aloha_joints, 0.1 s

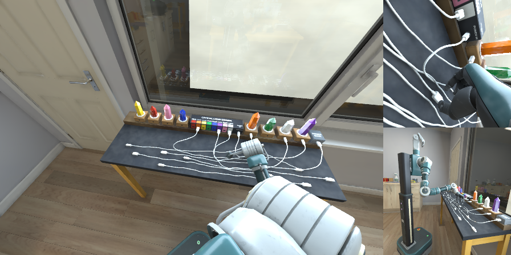R joints -23 16 38 113 -4 -76 1, 238 -541 29, -41 -31 -86, 77 -62 -14, 12, tips 15 28 124, 15 66 125, 7 43 74, -10 41 66, -21 39 60. Torso joints 774. Base. Head -35 48. Camera 115 -50 694, 55 -38 -75, -57 -82 0
[-0.396, 0.287, 0.665, 1.964, -0.065, -1.334, 0.015, 0.13, 0.015, 0.028, 0.124, 0.015, 0.066, 0.125, 0.007, 0.043, 0.074, -0.010, 0.041, 0.066, -0.021, 0.039, 0.060, 0.774, 0.000, 0.000, 0.000, -0.608, 0.838]

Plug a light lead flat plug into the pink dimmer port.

[-0.401, 0.280, 0.664, 1.976, -0.069, -1.337, 0.016, 0.13, 0.015, 0.028, 0.124, 0.015, 0.066, 0.125, 0.007, 0.043, 0.074, -0.010, 0.041, 0.066, -0.021, 0.039, 0.060, 0.774, 0.000, 0.000, 0.000, -0.608, 0.838]
